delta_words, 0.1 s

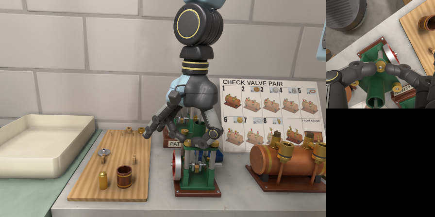R 74 229 454, 0 100 0, -82 0 57, 14, tips 0 -20 157, 30 111 168, 0 18 159, -30 112 167. Base. Camera 376, 1 29 96, 100 -4 0

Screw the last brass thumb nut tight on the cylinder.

R right 0 cw 10 close 14t500516491i500492505m500475484r500492505 B500500500
